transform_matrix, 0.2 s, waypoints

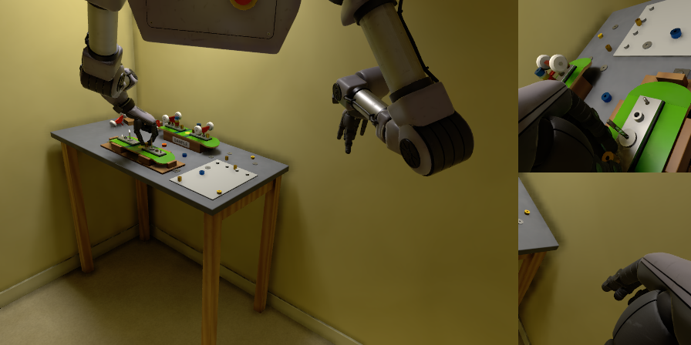R 307 -329 1006, 0 0 -100, 100 0 0, 96, tips 15 -12 123, 26 105 124, 5 106 125, -16 106 122, -40 102 103. L 524 365 848, 0 0 -100, -47 88 0, 8, tips 15 -35 125, 21 -58 126, 5 -58 125, -12 -42 57, -28 -40 52. Base. Camera -693 -130 1348, 90 4 -43, 9 -99 8
right matrix: 0.000 1.000 0.000 0.307 1.000 0.000 0.000 -0.329 0.000 0.000 -1.000 1.006; gripper: 0.096; thumb: 0.015 -0.012 0.123; index: 0.026 0.105 0.124; middle: 0.005 0.106 0.125; ring: -0.016 0.106 0.122; little: -0.040 0.102 0.103
left matrix: -0.882 -0.470 -0.003 0.524 -0.470 0.882 0.003 0.365 0.001 0.004 -1.000 0.848; gripper: 0.008; thumb: 0.015 -0.035 0.125; index: 0.021 -0.058 0.126; middle: 0.005 -0.058 0.125; ring: -0.012 -0.042 0.057; little: -0.028 -0.040 0.052
base: 0.000 0.000 0.000

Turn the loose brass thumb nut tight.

right matrix: 0.000 1.000 0.000 0.306 1.000 0.000 0.000 -0.329 0.000 0.000 -1.000 1.006
left matrix: -0.581 -0.814 0.004 0.524 -0.814 0.581 0.006 0.364 -0.007 0.001 -1.000 0.848; gripper: 0.009; thumb: 0.015 -0.035 0.124; index: 0.021 -0.059 0.126; middle: 0.005 -0.059 0.125
